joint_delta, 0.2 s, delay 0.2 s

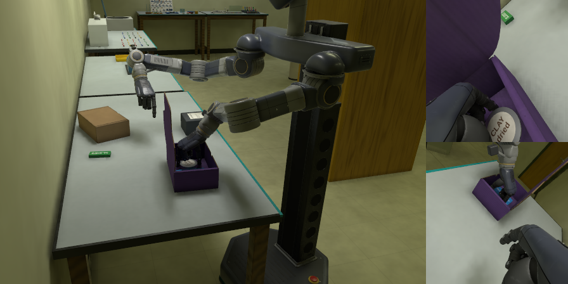R joints 68 76 -67 60 104 -107 -93, 449 -421 136, 0 0 -100, 0 100 0, 72, tips 15 -12 123, 15 105 123, 6 44 74, -10 40 66, -21 39 59. L joints -3 82 -110 96 40 -73 99, 410 -107 19, 0 0 -100, -96 27 0, 50, tips 15 -1 126, 15 -87 128, 7 -45 62, -10 -43 56, -22 -41 51. Torso joints 536. Base. Camera 928 1036 677, -44 -80 -41, -88 47 2

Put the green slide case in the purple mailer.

R500500500500500500500499t500500500m500500500r500500500l500500500 L504499499504498500501499t500500500i500497500m500500500r500501500l501501501 B500500500
